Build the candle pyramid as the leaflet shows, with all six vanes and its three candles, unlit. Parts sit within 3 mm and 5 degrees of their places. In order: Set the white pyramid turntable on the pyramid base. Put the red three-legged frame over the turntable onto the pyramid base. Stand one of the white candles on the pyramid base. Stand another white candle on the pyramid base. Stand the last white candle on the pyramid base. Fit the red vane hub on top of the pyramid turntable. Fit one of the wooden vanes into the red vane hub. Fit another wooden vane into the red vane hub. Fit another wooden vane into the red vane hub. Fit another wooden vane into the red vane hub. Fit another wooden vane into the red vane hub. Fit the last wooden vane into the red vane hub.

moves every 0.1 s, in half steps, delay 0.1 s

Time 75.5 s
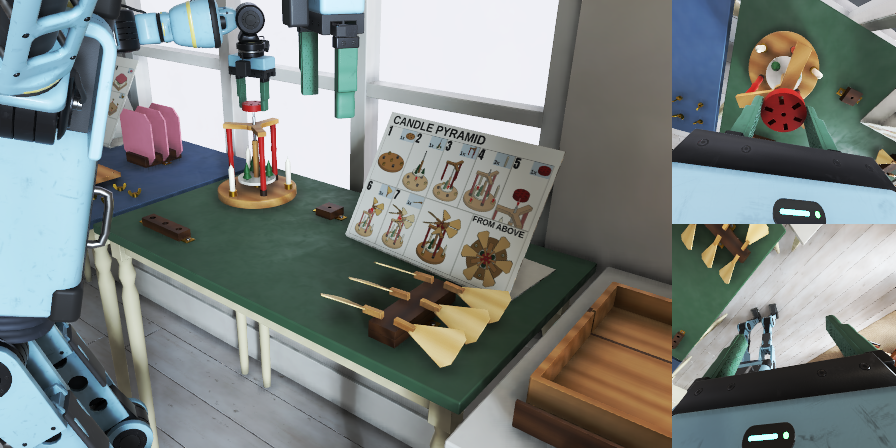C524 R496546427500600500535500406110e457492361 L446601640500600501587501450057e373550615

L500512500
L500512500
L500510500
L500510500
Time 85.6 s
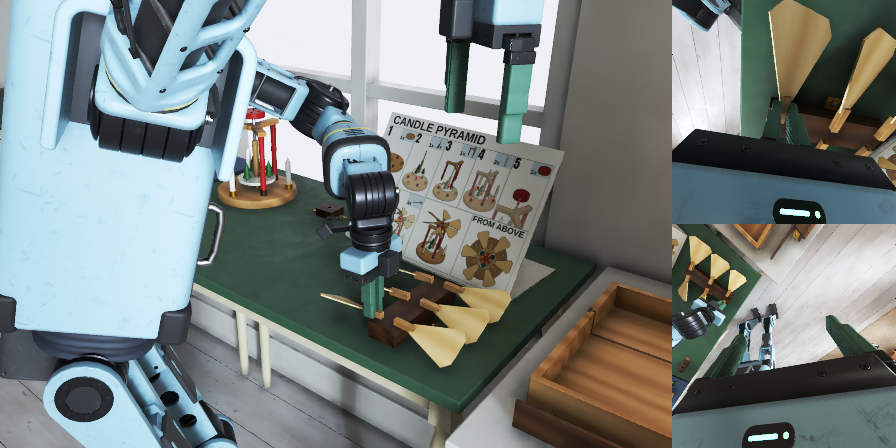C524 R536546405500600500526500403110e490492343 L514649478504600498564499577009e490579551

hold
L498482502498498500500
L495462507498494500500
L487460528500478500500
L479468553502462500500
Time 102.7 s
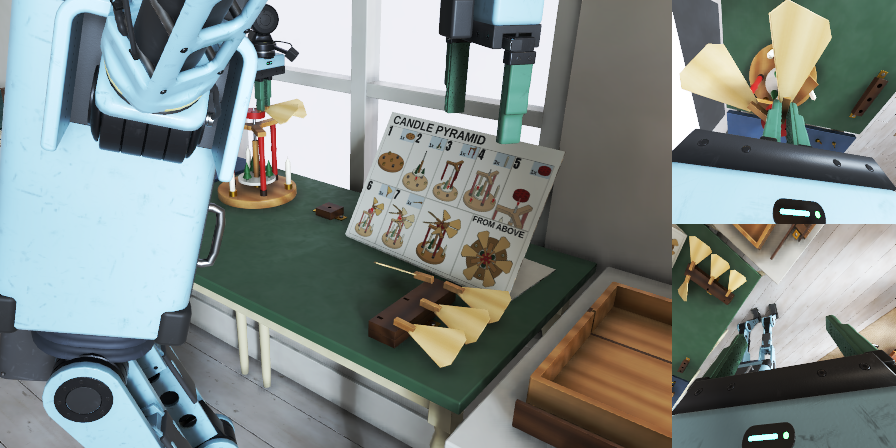C524 R536546405500600500526500403110e490492343 L453600634498600502437500423009e387531598

L500508500
L500510500
L500508500
L500500500
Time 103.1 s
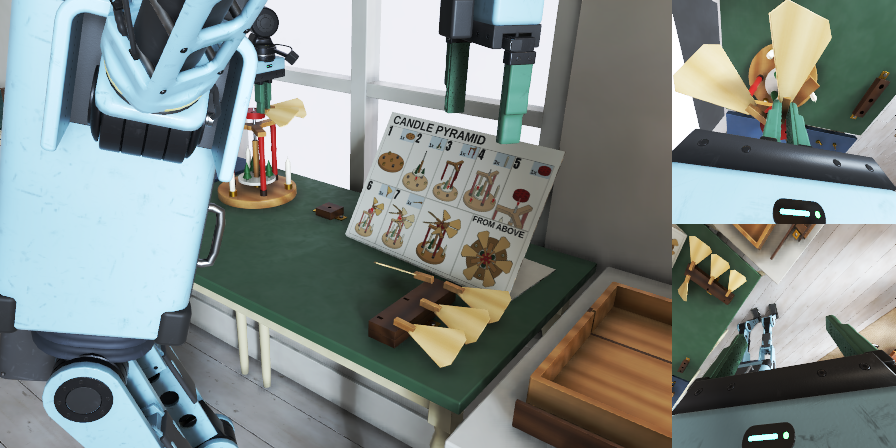C524 R536546405500600500526500403110e490492343 L453601634497600502437500422009e387531598

hold
hold
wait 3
L500500500500500500511
hold
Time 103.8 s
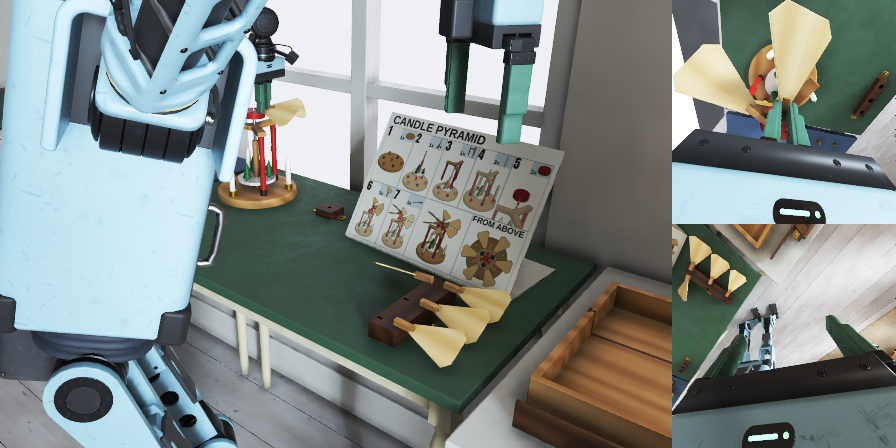C524 R536546405500600500526500403110e490492343 L453601634498600502437500423009e387531598

hold
hold
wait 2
L500480500
L500458500
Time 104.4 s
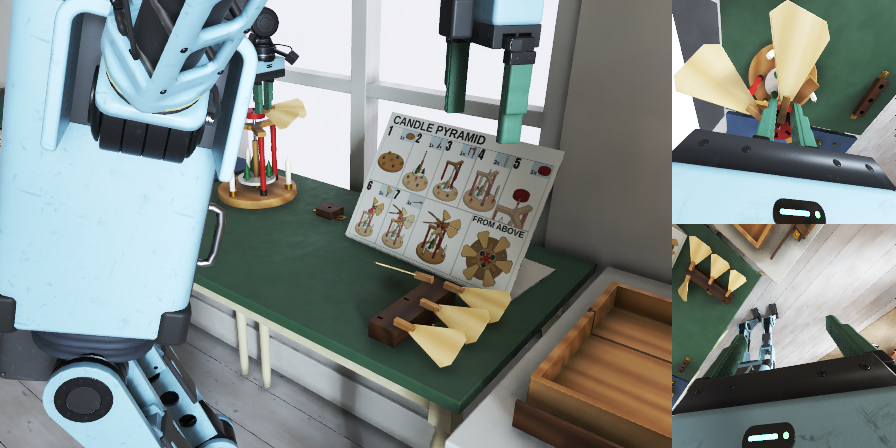C524 R536546405500600500526500403110e490493343 L453601634497600502437500423020e387531598

L500448498
L503448494500502500508
L516458478500516500500
L534476455500534500500
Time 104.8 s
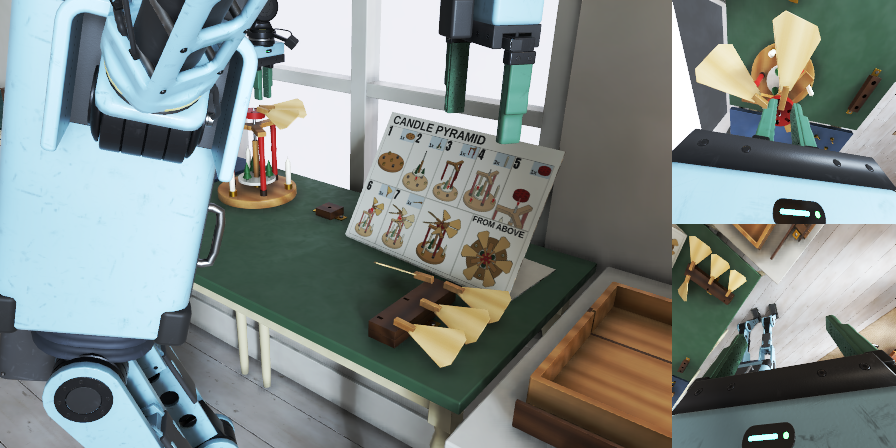C524 R536546405500600500526500403110e490492343 L453589633498600502435500424027e386530597

L554506430500552502500
L567532414500564502500
L572544408500570500500
L572544406500570500500
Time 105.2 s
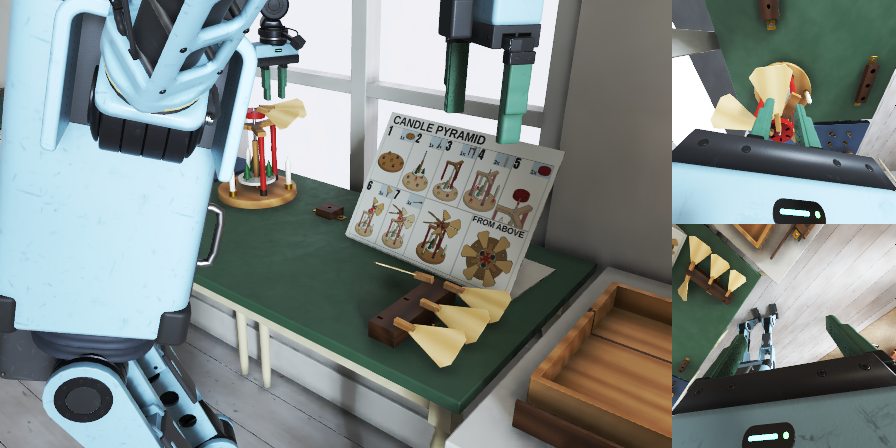C524 R536546405500600500526500403110e490492343 L465592617498600503410500456028e391533600

L570544404500570500500
L570544406500570500500
L572544404500570500500
L572544404500570500500
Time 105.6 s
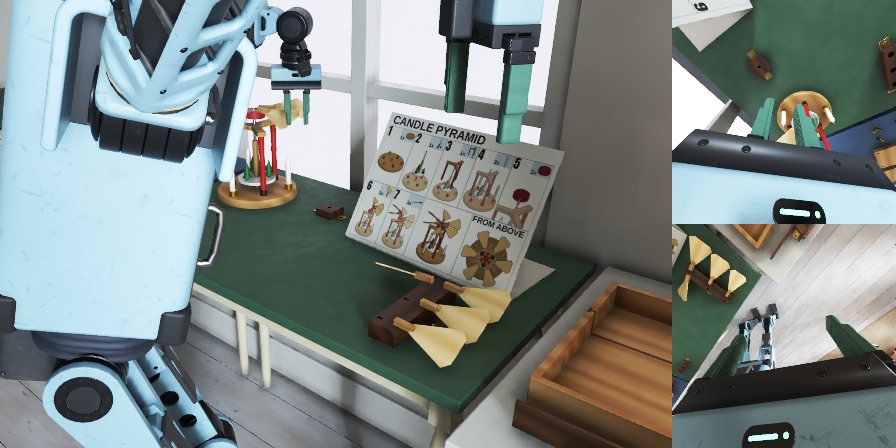C524 R536546405500600500526500403110e490492343 L480602595500600504400500509028e406541604

L572544406500570500500
L570544406500570500500e594550505
L573544402500570500500e600548498
L572542404500570498500
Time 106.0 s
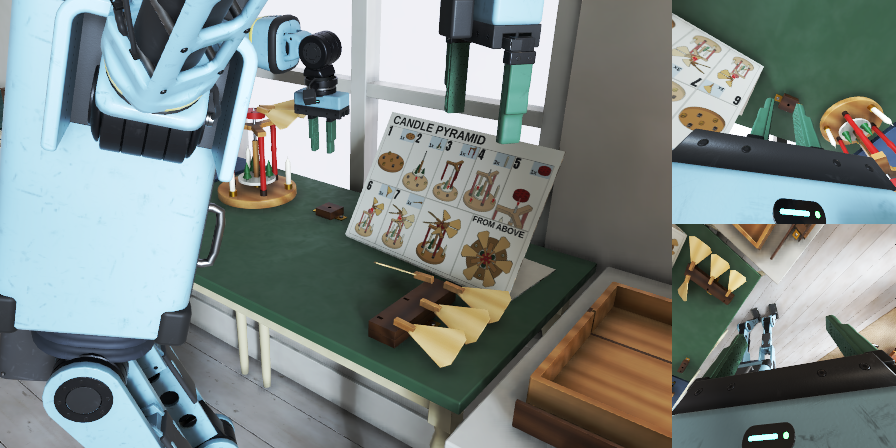C524 R536546405500600500526500403110e490493343 L495612574502600504419499559028e427552605

L570544404500568498500
L570546404500568500500
L570544406500570500500
L570542406498570498500
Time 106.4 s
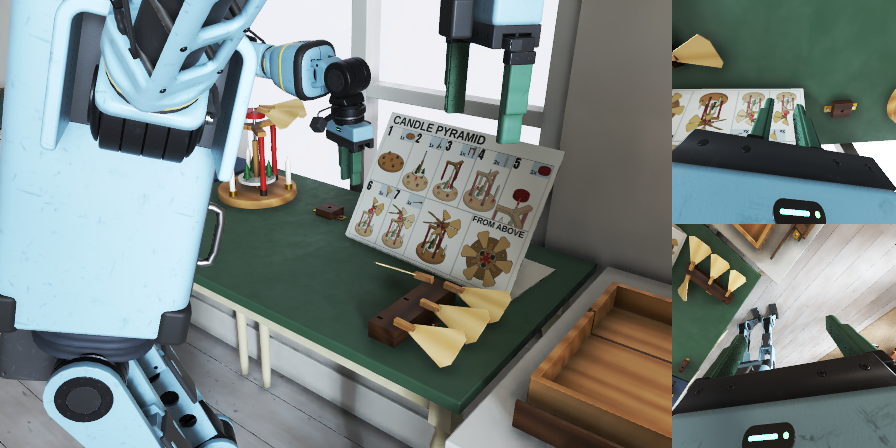C524 R536546405500600500526500403110e490492343 L510621553504600502460499591028e449564598

L571544402498570498500e595532449
L571544402500570498500
L570542406500570498500
L570542406500568500500
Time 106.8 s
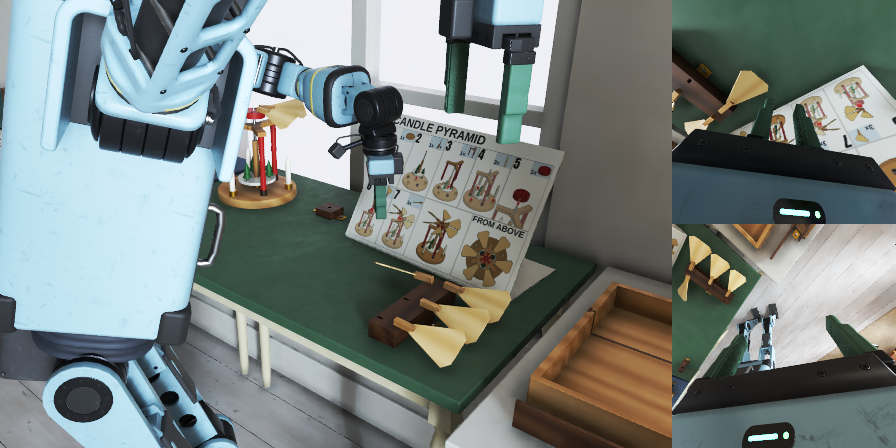C524 R536546405500600500526500403110e490492343 L524631531505600499513500599028e470570584

L565540411500564500500
L560538417498560498500
L544540438498546498500
L529542460498530498500
